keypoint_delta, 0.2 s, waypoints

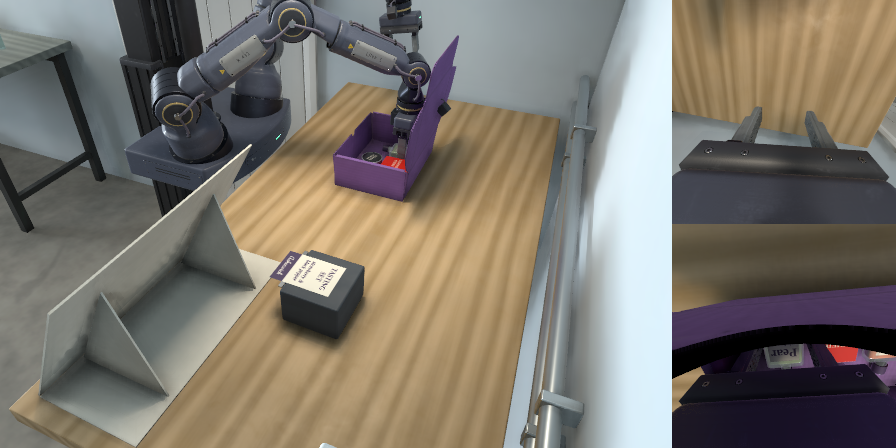R 186 673 1154, 0 100 0, -41 0 -91, 61. L 199 520 1434, 17 98 -8, -90 19 39, 60. Base. Camera 1459, 0 62 78, 100 0 0

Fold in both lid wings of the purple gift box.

R500478499 L500500500 B500500500
